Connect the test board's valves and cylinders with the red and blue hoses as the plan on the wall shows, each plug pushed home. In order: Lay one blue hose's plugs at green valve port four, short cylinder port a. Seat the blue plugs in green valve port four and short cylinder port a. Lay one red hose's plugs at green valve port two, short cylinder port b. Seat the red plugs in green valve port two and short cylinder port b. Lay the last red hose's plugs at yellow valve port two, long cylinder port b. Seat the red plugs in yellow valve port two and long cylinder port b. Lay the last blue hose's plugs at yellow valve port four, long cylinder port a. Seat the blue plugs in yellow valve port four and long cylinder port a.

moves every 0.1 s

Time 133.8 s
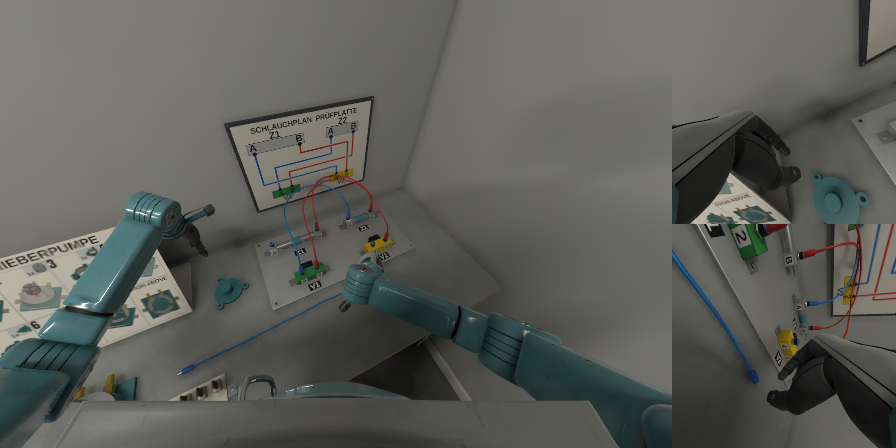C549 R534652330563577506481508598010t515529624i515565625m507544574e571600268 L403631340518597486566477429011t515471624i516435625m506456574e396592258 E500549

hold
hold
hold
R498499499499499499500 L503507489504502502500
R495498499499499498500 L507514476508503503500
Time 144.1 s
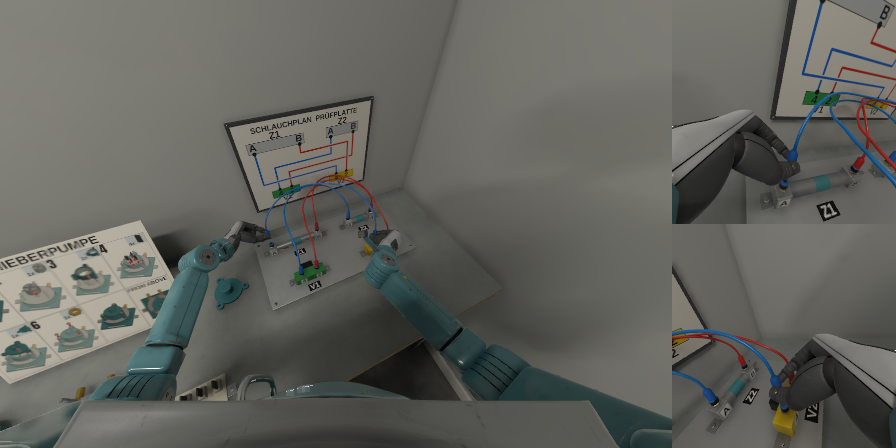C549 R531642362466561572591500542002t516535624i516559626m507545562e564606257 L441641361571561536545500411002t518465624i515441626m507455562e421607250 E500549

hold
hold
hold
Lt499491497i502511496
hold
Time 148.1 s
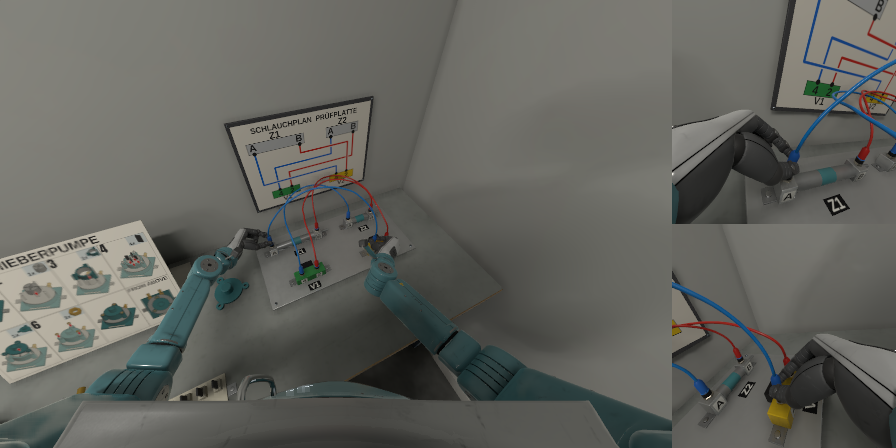C549 R532650362466559574591500542001t516537624i515559626m507545562e563607257 L441649362572558539543507410001t516465624i520442626m507455562e419606252 E500549

hold
hold
hold
Lt501481493
L501501500
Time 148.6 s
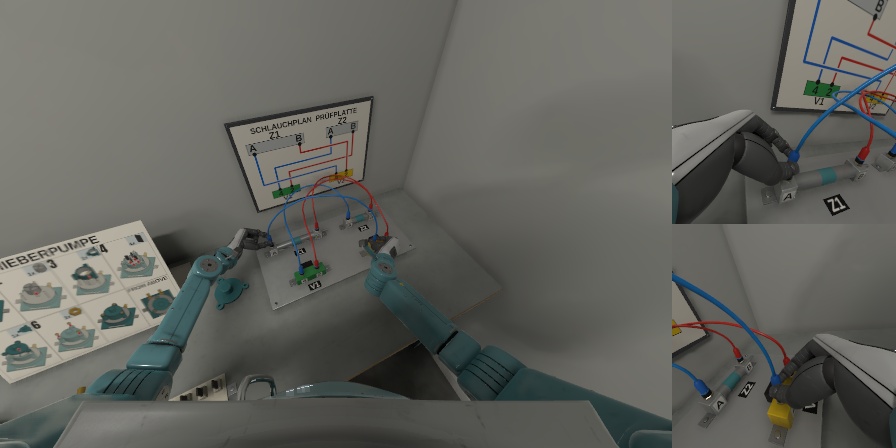C549 R532650362466559574591500542001t516537624i516559626m507545562e563607257 L441649362572558539543507410001t516465624i520442626m507455562e419606252 E500549

L501498499
L501495499
L501495499t504483494i499517493
R500501500 Lt505489497i498512496
Lt506490497i498510496
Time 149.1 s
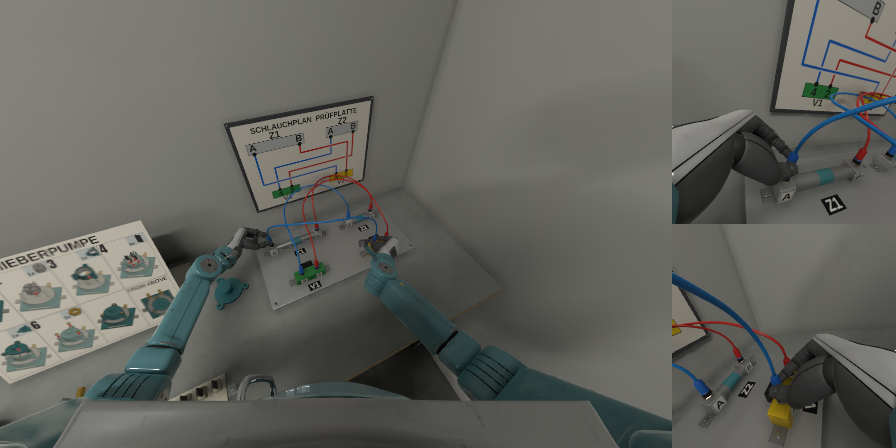C549 R532650362466559574591500542001t516537624i516559626m507545562e563607257 L441647361571558539543507410002t515465624i517442626m507455562e419607250 E500549

Lt505490497i500510497
L500502501t503490497
L500504500t501490497i501510497
L501505500
L500504500
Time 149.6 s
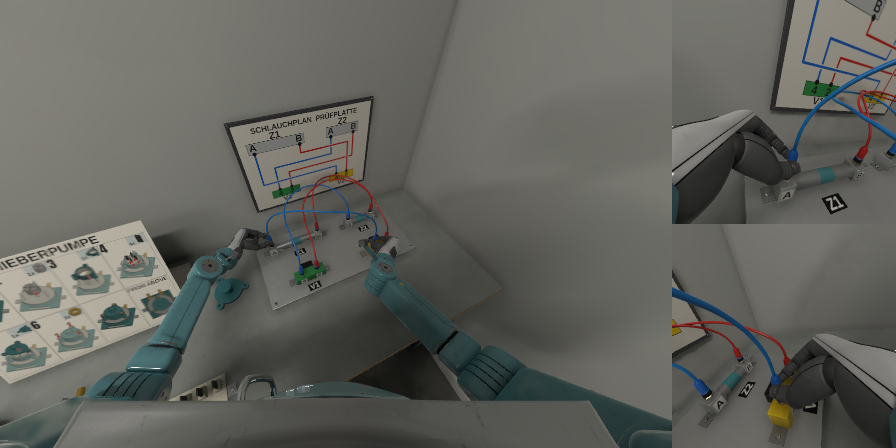C549 R532650362466559573591500542001t516537624i516559626m507545562e563607257 L441649361571558539543507410002t518465624i516441626m507455562e419607251 E500549

L500503500
Lt499488496i502512496
L501503500t499486495i502514495
Rt500517493 Lt499485495i503516495
Lt499483494i503518493
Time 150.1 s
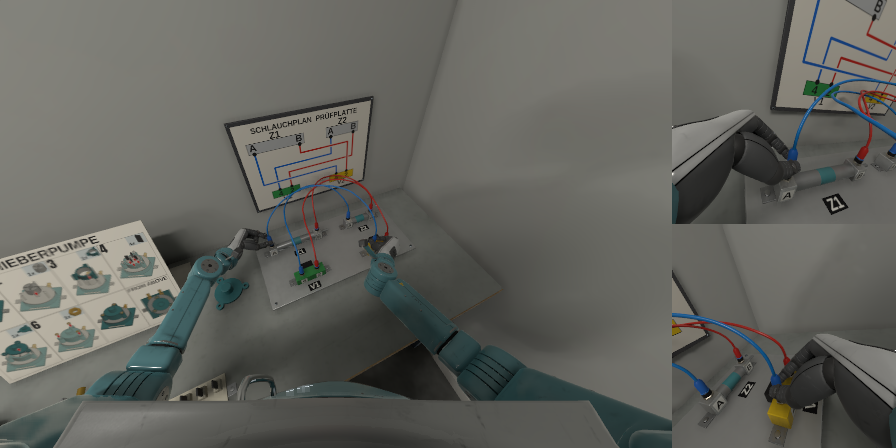C549 R532650362466559574591500542001t516537624i515559626m507545562e563607257 L441649361572558539543507410001t519464624i516441626m507455562e419606251 E500549

Lt499482494i504520493
Lt498481493i503521492
hold
hold
hold
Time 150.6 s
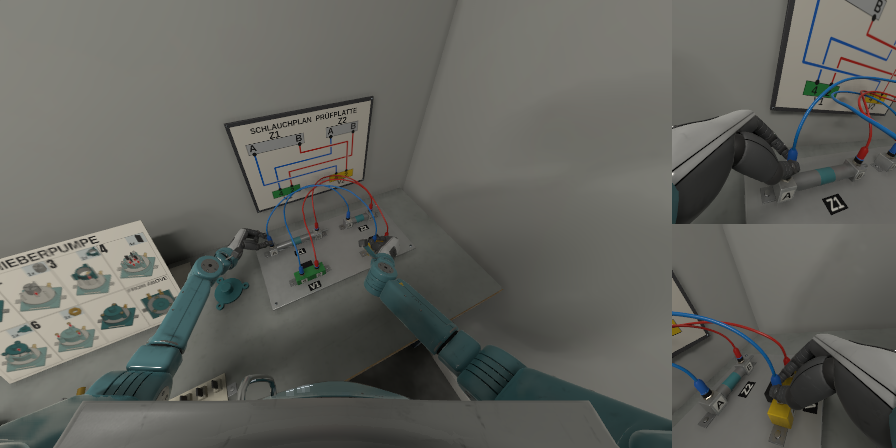C549 R532650362466559574591500542001t516537624i516559626m507545562e562607257 L441649361572558539543507410001t518464624i515441626m507455562e419606251 E500549

hold
hold
hold
hold
L500500500
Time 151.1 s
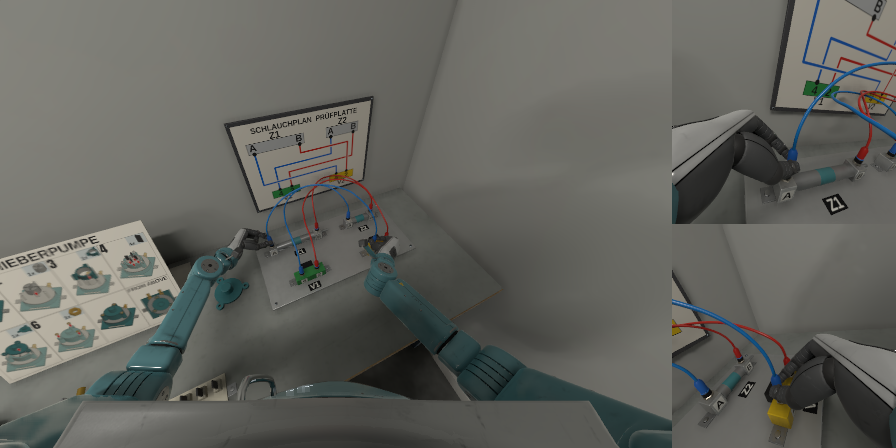C549 R532650362466559574591500542001t516537624i516559626m507545562e562607257 L441649361572558539543507410001t518464624i515441626m507455562e419606251 E500549

L499498501
L499495501
L499491501t498487495i503516494
L500489500t498492497i502511496
L500487501
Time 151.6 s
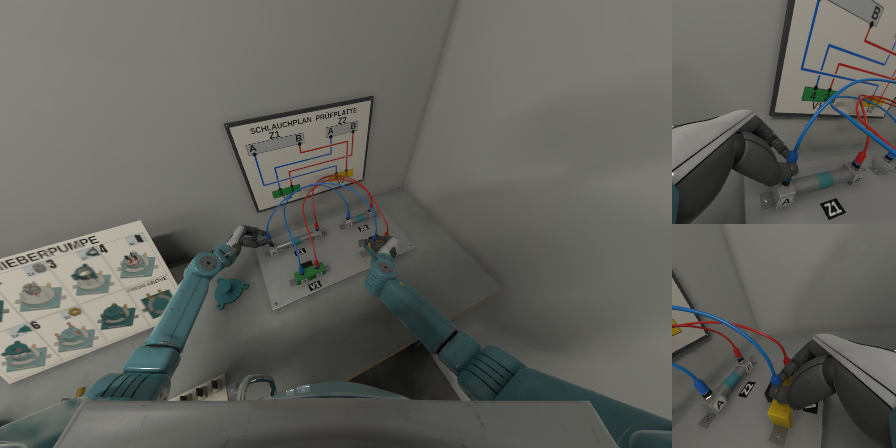C549 R532650362466559573591500542001t516537624i516559626m507545562e563607257 L441645361571558539543507410002t514465624i516442626m507455562e419606250 E500549

L500487501t500490497
L500488500i502510497
hold
L500498500
hold
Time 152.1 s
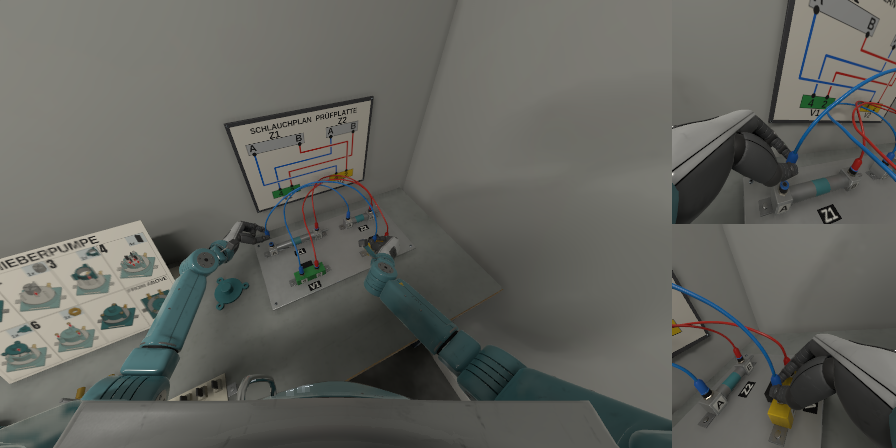C549 R532650362466559573591500542001t516537624i516559626m507545562e563607257 L441641362571558539543507410002t514465624i516441626m507455562e419607249 E500549

hold
hold
hold
hold
Lt502490498
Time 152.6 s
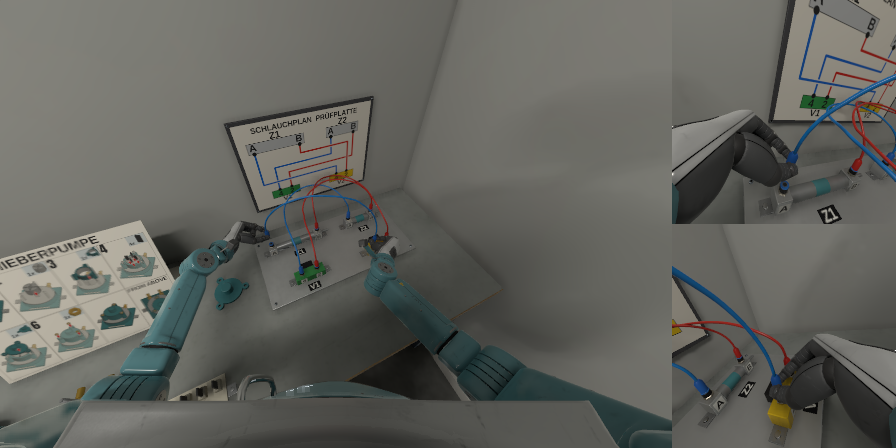C549 R532650362466559573591500542001t516537624i516559626m507545562e563607256 L441641362571558539543507410002t514465624i516441626m507455562e419607249 E500549

hold
hold
hold
Rt500517494i504480492
hold
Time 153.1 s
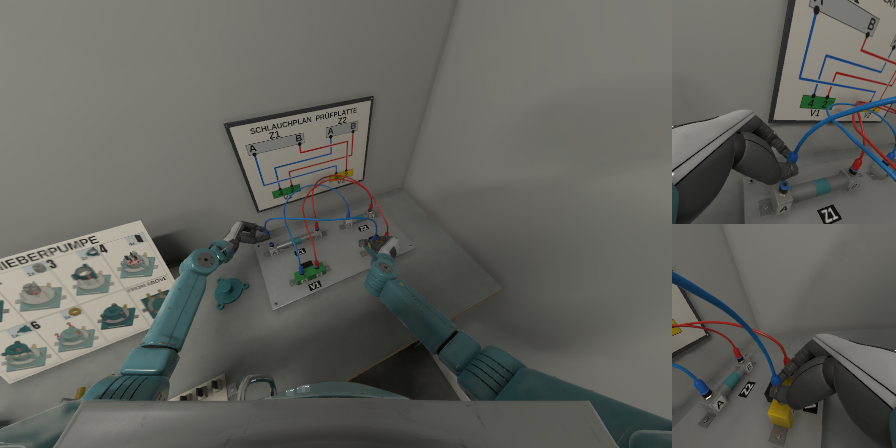C549 R532650362466559573591500542001t516537624i516559626m507545562e563607256 L441641362571558539543507410002t514465625i516441626m507455562e419607249 E500549

Lt503490497
Rt500515495i501483494
Rt500517494i501481493
hold
Rt501518493
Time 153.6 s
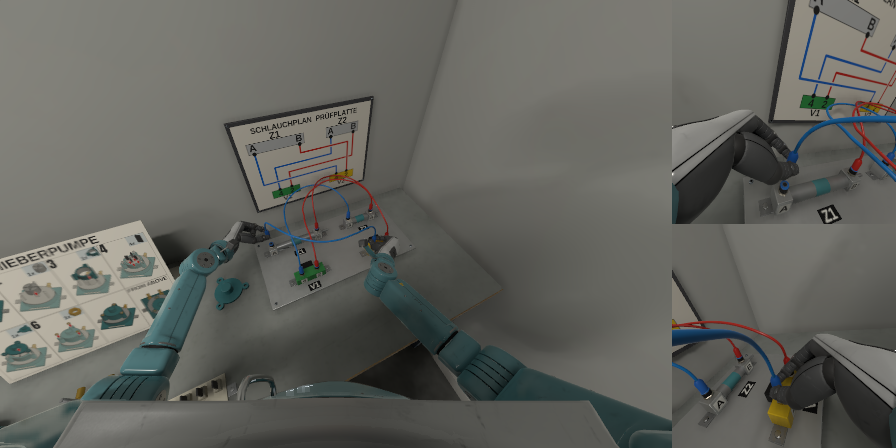C549 R532650362466559573591500542001t515536624i517559626m507545562e563607256 L441641362571558539543507410002t515465625i516441626m507455562e419607249 E500549

hold
hold
hold
hold
Rt502517493i502481492
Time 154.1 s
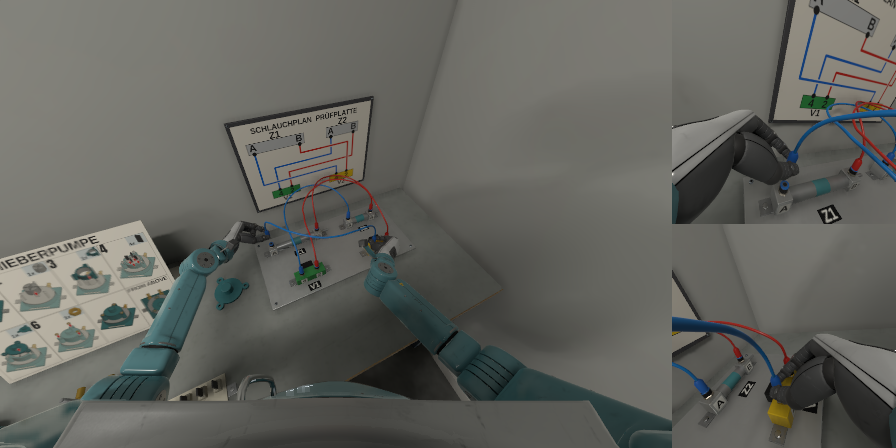C549 R532650362466559573591500542001t515536624i517559626m507545562e563607256 L441641362571558539543507410002t515465625i516441626m507455562e419607250 E500549

hold
hold
hold
hold
L500501500
L500505500498499499500
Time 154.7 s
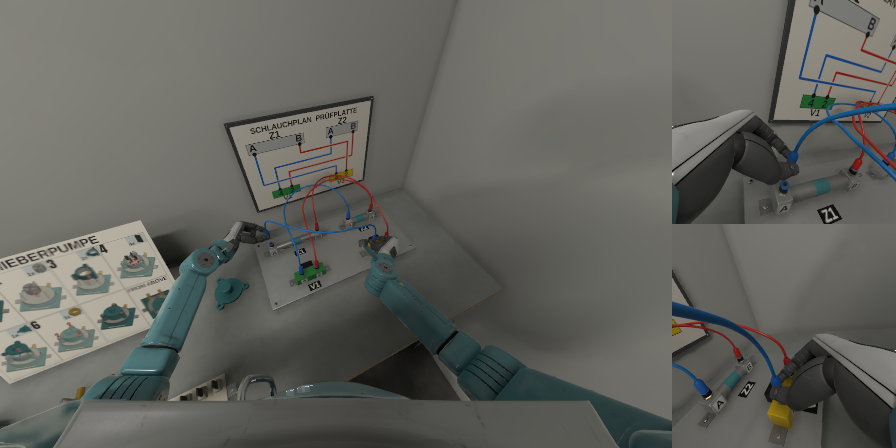C549 R532650362466559573591500542001t515536624i516558626m507545562e563607256 L441641362572558539543507410002t515465625i516441626m507455562e419607249 E500549

L501509500495497498500
L501510500493497498500
L500510500494497498500
L500509501496498499500
L500508501
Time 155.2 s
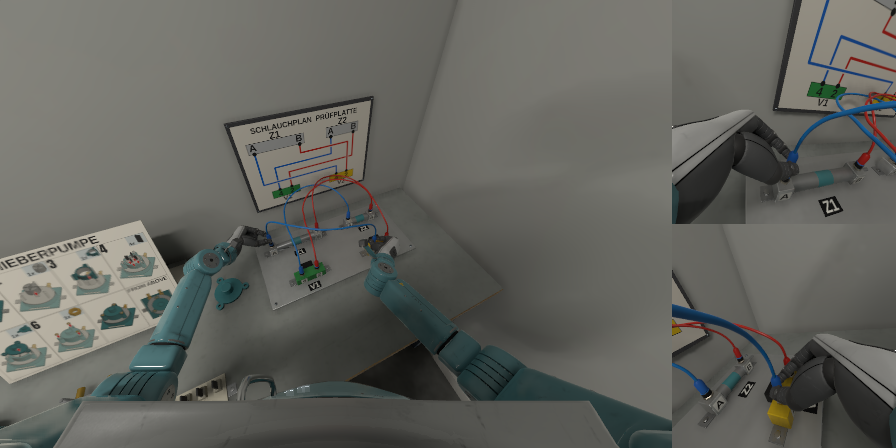C549 R532650362466559573591500542001t515536624i516558626m507545562e563607257 L441646362572560536547497412002t515465625i516441626m507455562e421607251 E500549

Rt503518494i503482493 L500506500
L500506500t503489496i501510497
L500505500
L500504500
L500503500
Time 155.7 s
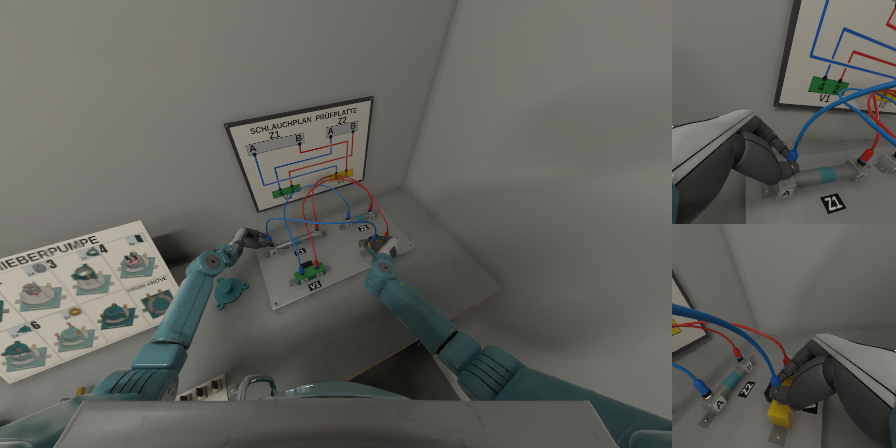C549 R532650362466559573591500542001t515536624i516558626m507545562e563607256 L441649362572560536547497412002t517464624i516441626m507455562e421607252 E500549

L500503500
Lt500491497
Lt500489497i501513496
Lt500487496i502515495
Lt501485495i503517494
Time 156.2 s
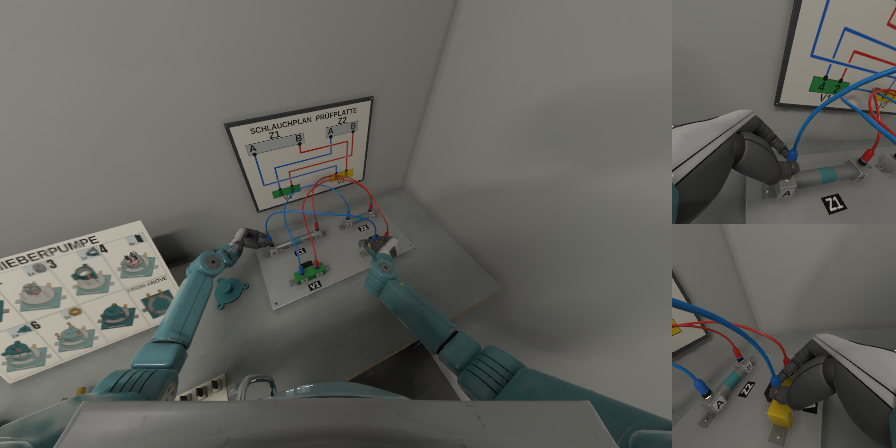C549 R532650362466559573591499542001t516536624i516558626m507545562e563607257 L441649362572560537547497412001t517464624i515441626m507455562e421607252 E500549

Lt501484494i503518493
Lt501482493i503520492
Lt501481493i503521492
hold
hold
